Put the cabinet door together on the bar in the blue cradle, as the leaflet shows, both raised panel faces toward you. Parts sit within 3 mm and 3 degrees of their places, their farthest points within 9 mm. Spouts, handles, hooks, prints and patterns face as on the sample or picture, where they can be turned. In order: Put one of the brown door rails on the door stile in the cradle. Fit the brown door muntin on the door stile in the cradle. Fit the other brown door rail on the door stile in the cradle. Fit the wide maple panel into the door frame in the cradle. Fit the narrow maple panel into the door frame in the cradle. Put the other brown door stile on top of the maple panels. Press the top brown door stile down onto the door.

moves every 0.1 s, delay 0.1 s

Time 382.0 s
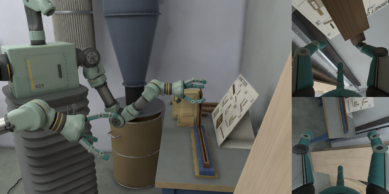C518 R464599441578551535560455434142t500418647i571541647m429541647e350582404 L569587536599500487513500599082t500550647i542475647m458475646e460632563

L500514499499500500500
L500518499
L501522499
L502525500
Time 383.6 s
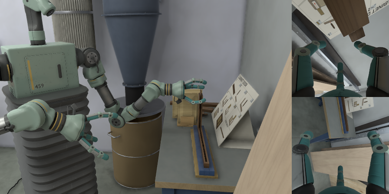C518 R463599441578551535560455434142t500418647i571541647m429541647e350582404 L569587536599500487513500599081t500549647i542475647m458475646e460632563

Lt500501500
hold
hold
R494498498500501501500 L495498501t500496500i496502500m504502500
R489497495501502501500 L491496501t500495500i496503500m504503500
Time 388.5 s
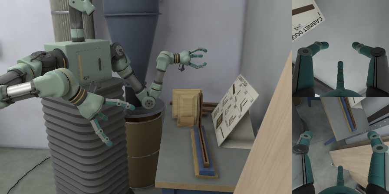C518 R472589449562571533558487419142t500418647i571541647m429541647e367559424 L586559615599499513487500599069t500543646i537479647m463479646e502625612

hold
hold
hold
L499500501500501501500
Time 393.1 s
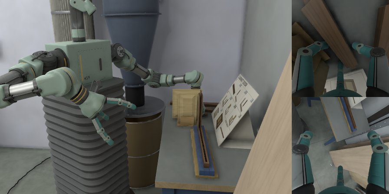C518 R473589450562571533558487419142t500418647i571541647m429541647e367559424 L577650616500600500515500599069t500543646i537479647m463479646e513600646

hold
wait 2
Lt500492500i493504500m507504500
Lt500488500i490506500m510506500
Lt500488500i490506500m510506500
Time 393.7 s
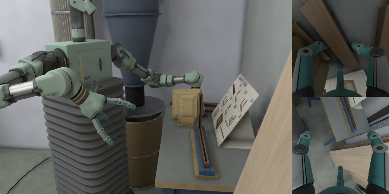C518 R473589450562571533558487419142t500418647i571541647m429541647e367559424 L576650616500600500515500599062t500539646i534480647m466481646e513600646

L499499500t500499500i499501500m501500500
Lt500492497i489506496m511506496
Lt500479492i474515488m525515488
Lt500469485i463521477m536522477
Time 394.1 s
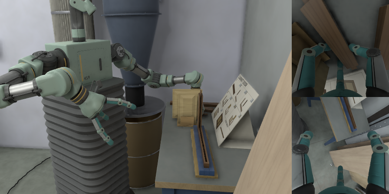C518 R473589450562571533558487419142t500418647i571541647m429541647e367559424 L576651616500600500515500599046t500532646i526484645m474484645e513600646

Li470520480m530520480
Lt500465483i479522484m522522483
Lt500469486i492521492m509522491
Lt500472488i490517491m510518491
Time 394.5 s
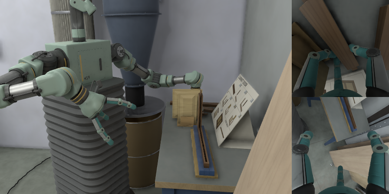C518 R473589450562571533558487419142t500418647i571541647m429541647e367559424 L576651616500600500515500599027t500531646i506485639m494485639e513601646

Lt500474490i492516493m508516493
Lt500477492i495514495m505515495
Lt500479493i498513497m502513497
L499495500t500482494i501511498m499511498
L499491500t500484495i503510499m497510499e502498499
L499483500t500486496i505509500m495509500e504493502
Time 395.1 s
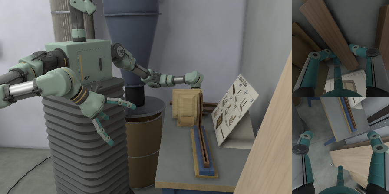C518 R473589450562571533558487419142t500418647i571541647m429541647e367559424 L576651616500600500515500599028t500532646i507484641m493484641e513600646

L499474500t500487497i506508501m494508501e506487505
L499470501t500487496e508483508
L499474501i504507500
L498484500t500488496i504506500m495506500
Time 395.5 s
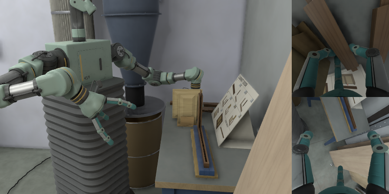C518 R473589450562571533558487419142t500418647i571541647m429541647e367559424 L577643616500600500515500599030t500533647i510485642m491485642e515596648

L499491500m495506501
Lt500489497i505505501m495506501
Lt500488496i502506499m497507500
Lt500487496i503508500m497508500
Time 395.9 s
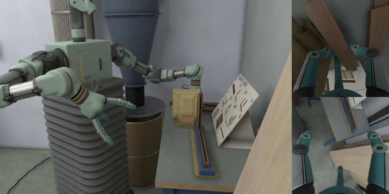C518 R473589450562571533558487419142t500418647i571541647m429541647e367559424 L576639616500600500515500599031t500532647i511484642m490484642e516594649

hold
Lt500486496
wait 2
L499494500500500499500t500488496i503507499m496507500
L500487499499500498500i504506500m495507501
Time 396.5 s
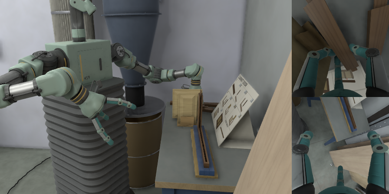C518 R473589450562571533558487419142t500418647i571541647m429541647e367559424 L576639616500600500515500599031t500532647i511485642m490484642e516594649

L501475499497500496500t500489497m494507501
L501465499496500495500t500488496m495507500
L502452498494500493500e502478514
L503443496493500492500i503507500m496507500e503475514
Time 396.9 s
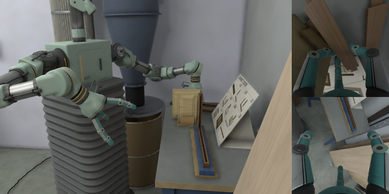C518 R473589450562571533558487419142t500418647i571541647m429541647e367559424 L577632615504600497516502599031t500532647i512484642m489484642e516590652

L505436495491500490500t500487496m497508500e503473514
L505434493491499490500t500486496i501508499m498508500e504471513
L506433491490498489500e504473510
L507433489490498488500e506475506
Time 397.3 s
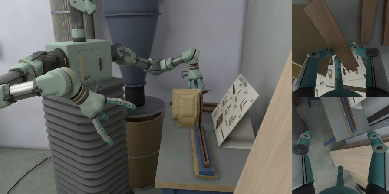C518 R473589450562571533558487419142t500418647i571541647m429541647e367559424 L579611613515598487516511598031t500532647i512484642m489484642e517580658

L508435486489497487500t500487496i502508499m497508500e506477504
L509437484488496487500e508481500
L510439481487494487500t500488496i503507500m496507500e509487496
L511442478487493486500
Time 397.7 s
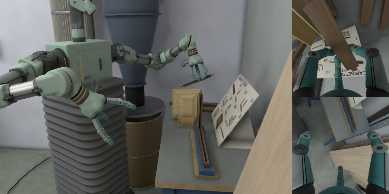C518 R473589450562571533558487419142t500418647i571541647m429541647e367559424 L583588608530592475515522597031t500532647i511485642m489484642e519572660

L512448474487491485500
L513453471487490484500
L514459467486489484500e517508478
L514464465486488485500e519511473
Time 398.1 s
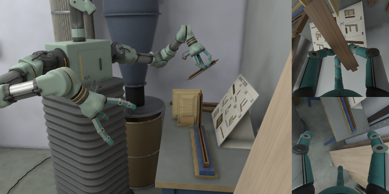C518 R473589450562571533558487419142t500418647i571541647m429541647e367559424 L588569599548580465510535593031t500532647i512485642m489484642e522568657

L515470462487487486500e521516467
L515474460488486486500e522515462
L515478457488485486500e522519456
L514481455488484486500e522520450
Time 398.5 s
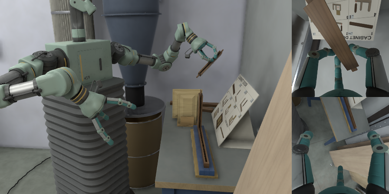C518 R473589450562571533558487419142t500418647i571541647m429541647e367559424 L594556583569562462502551586031t500532647i512485642m489484642e531574642

L514483452489483486500e522520442
L514485448490483486500e521519434
L513487444492483487500e518517427
L511490440494482488500
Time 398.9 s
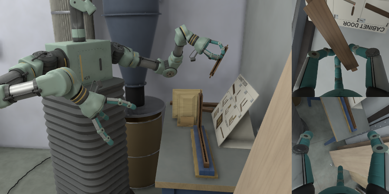C518 R473589450562571533558487419142t500418647i571541647m429541647e367559424 L599551568583547469495562579031t500532647i512485643m489484642e536579627

L507493438497483488500
L502496436500484488500
L495502437504486489500
L489508438507489491500
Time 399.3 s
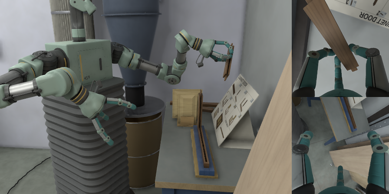C518 R473589450562571533558487419142t500418647i571541647m429541647e367559424 L602548546593533485488567573031t500532647i512485643m489484642e539583599

L481516443512492492500e492506448
L476523448515495493500e489508458
L471532454517497493500e487513468
L469538459518500494500
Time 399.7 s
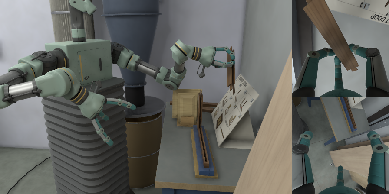C518 R473589449562571533558487419142t500418647i571541647m429541647e367559424 L596553525597523500486559580031t500532647i512485643m489484642e536585579

L467543464519502495500
L466545469520504496500
L465547472520505496500
L464549474520506496500e485520493
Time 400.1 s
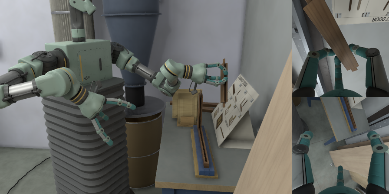C518 R473589450562571533558487419142t500418647i571541647m429541647e367559424 L584568511599515503491540591031t500532647i512485643m489484642e529592571

L464549476519506497500e486518494
L465550477518506497500
L469548481516506497500
L474546484514506497500i502506499m495507501
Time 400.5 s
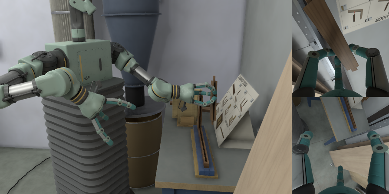C518 R473589450562571533558487419142t500418647i571541647m429541647e367559424 L571586502600510499500517598031t500532647i512485643m489484642e523600569

L480539489510505498500
L486532493507503499500
L493521497504502500500t500487496m497507500
L497513499e499500499
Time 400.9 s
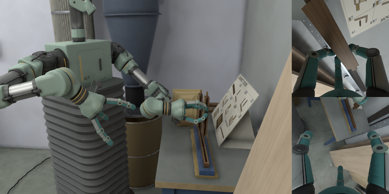C518 R473589450562571533558487419142t500418647i571541647m429541647e367559424 L563602497600506494506502600031t500532647i512484642m489484642e518606569

L499505501i501507499m498508500e502497499
hold
hold
hold
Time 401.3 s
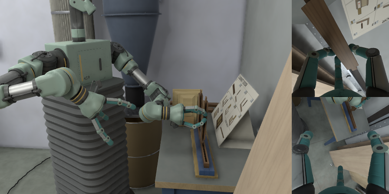C518 R473589450562571533558487419142t500418647i571541647m429541647e367559424 L562605496600507493507501600031t500532647i512485642m489484643e518606569

Lt500488496i502506500m497507500
hold
hold
Lm496506500
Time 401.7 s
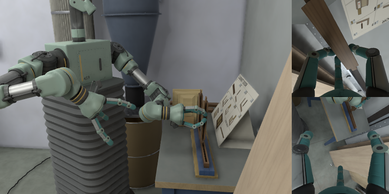C518 R473589450562571533558487419142t500418647i571541647m429541647e367559424 L562605496600507493507501600031t500532647i512484642m489484643e519606569

hold
L501498502t500489497i503505500
Li502506500m497507500
Lt500488496i501506499
hold
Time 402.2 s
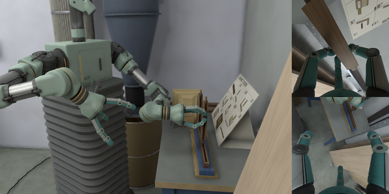C518 R473589450562571533558487419142t500418647i571541647m429541647e367559424 L562605497600507493507501600031t500532647i512484642m489484642e519606569

hold
L499500502500499499500
L499501503500499498500
L498504503t500487496m498507499
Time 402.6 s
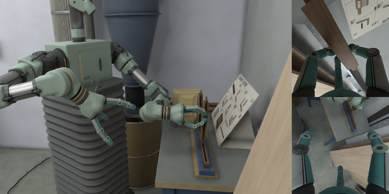C518 R473589450562571533558487419142t500418647i571541647m429541647e367559424 L562605497600506494506501600031t500532647i512484642m489484642e518606569

L498505502500500498500
L499507502500500498500
L499507502
L500508502
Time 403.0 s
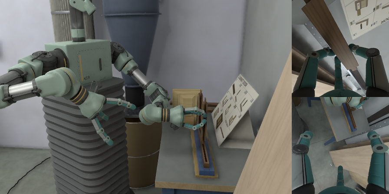C518 R473589450562571533558487419142t500418647i571541647m429541647e367559424 L562607497600504494506501600031t500532647i512484642m488484642e518607570

L500508502
L500508501i501507499m500508499
L499507501m501508499
Lt500486495i502509499m500509499
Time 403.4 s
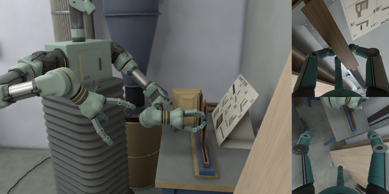C518 R473589450562571533558487419142t500418647i571541647m429541647e367559424 L562609497600503494506501600031t500532647i511484642m488484642e517607570

hold
hold
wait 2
L500503501
L500505501
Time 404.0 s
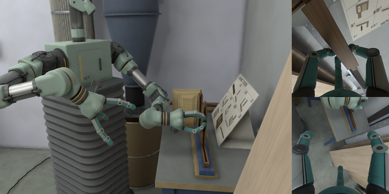C518 R473589450562571533558487419142t500418647i571541647m429541647e367559424 L562610497600503494506501600031t500532647i511484642m488484642e517608570

L499508501
L499509501
L499509501
L499508501
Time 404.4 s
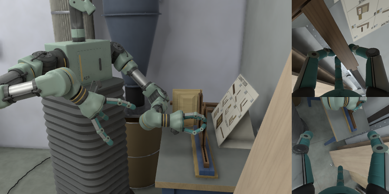C518 R473589450562571533558487419142t500418647i571541647m429541647e367559424 L562612497600503494506501600031t500532647i511484642m488484642e517608570

hold
hold
hold
hold
hold
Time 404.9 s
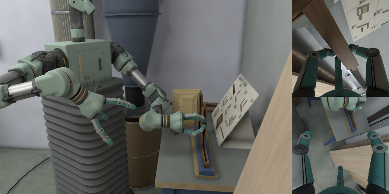C518 R473589450562571533558487419142t500418647i571541647m429541647e367559424 L562613497600502494506501600031t500532647i510484642m487484643e516608570

Lt500493498i501503500m501504499
L499503501t500500501i501500500m501500500
L499502501500500501500t500502500i502499500m499499500
L499500501500500500500t500503500i503499500m498499500
Lt500503499i504499500m496498500
